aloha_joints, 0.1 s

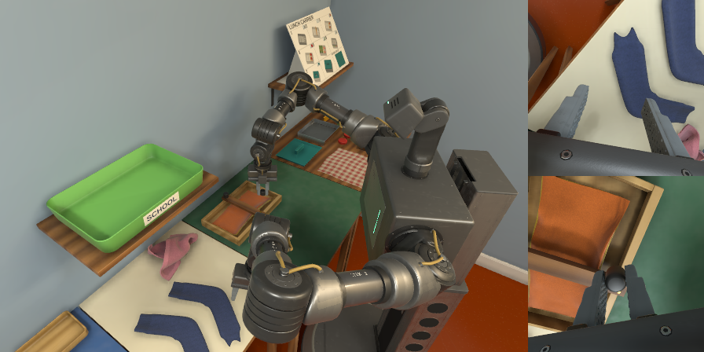R joints 111 35 -117 112 -70 10 70, 493 -259 116, 0 0 -100, -100 -10 0, 21. L joints 115 33 -116 128 -70 -4 -83, 477 229 142, 24 2 -97, 97 7 24, 60. Torso joints 684. Base. Camera 357 739 991, 10 -78 -62, -99 -12 -1
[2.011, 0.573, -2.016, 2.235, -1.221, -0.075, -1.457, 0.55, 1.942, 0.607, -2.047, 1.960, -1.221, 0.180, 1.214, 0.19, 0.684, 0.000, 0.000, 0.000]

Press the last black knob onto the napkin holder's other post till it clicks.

[2.013, 0.569, -2.015, 2.235, -1.222, -0.072, -1.454, 0.55, 1.916, 0.503, -2.039, 1.936, -1.190, 0.175, 1.341, 0.01, 0.683, 0.000, 0.000, 0.000]
